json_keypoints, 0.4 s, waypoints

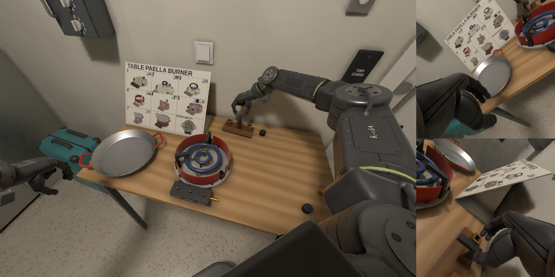R 600 -431 111, 1 -1 -100, 75 67 0, 30, tips 12 18 105, 20 60 105, 5 61 105, -8 34 56, -18 33 50. L 481 220 171, 0 0 -100, -83 56 0, 29, tips 10 -19 104, 18 -60 106, 3 -60 105, -8 -34 55, -18 -33 50. Base. Head -26 46. Camera 126 -36 557, 63 -30 -72, -44 -90 0
{"right": {"points": [599.0, -429.7, 230.9, 581.6, -447.2, 110.8, 618.9, -414.0, 111.0], "thumb": [12.1, 18.1, 104.9], "index": [19.8, 60.4, 105.2], "middle": [5.3, 60.8, 105.4], "ring": [-8.5, 33.5, 55.6], "little": [-18.1, 32.6, 50.1]}, "left": {"points": [481.5, 220.2, 291.4, 461.3, 233.7, 171.4, 501.7, 206.5, 171.4], "thumb": [9.8, -18.7, 104.3], "index": [17.8, -59.9, 105.8], "middle": [3.3, -60.0, 105.5], "ring": [-8.5, -34.2, 55.2], "little": [-18.1, -33.1, 49.8]}, "base": [0.0, 0.0, 0.000], "head": [-0.450, 0.798]}

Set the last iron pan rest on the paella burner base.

{"right": {"points": [599.5, -430.0, 207.8, 582.4, -447.3, 87.7, 619.3, -414.4, 87.9], "thumb": [12.3, 18.1, 105.0], "index": [19.5, 60.3, 105.2], "middle": [4.9, 60.3, 105.4], "little": [-18.0, 33.1, 50.0]}, "left": {"points": [481.5, 220.2, 291.3, 461.3, 233.6, 171.3, 501.6, 206.6, 171.3], "thumb": [9.7, -18.8, 104.3], "middle": [3.3, -60.1, 105.4], "ring": [-8.5, -34.2, 54.8], "little": [-17.5, -33.3, 49.3]}, "head": [-0.449, 0.798]}
